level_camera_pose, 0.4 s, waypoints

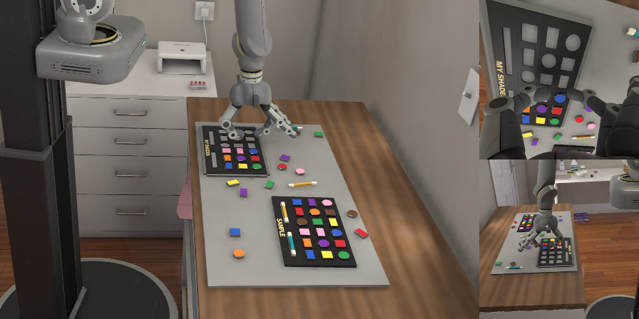R 95 852 1546, 6 100 1, 97 -6 24, 27, tips 0 -26 158, 30 124 157, 0 24 161, -30 122 159. Base. Camera 899, 4 52 86, 100 -8 0
R524713636506600501597494524027t500500500i500500500m500500500r500500500 B500500500

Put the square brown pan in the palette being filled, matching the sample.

R544713651505600503591494541027r500503498 B501500500
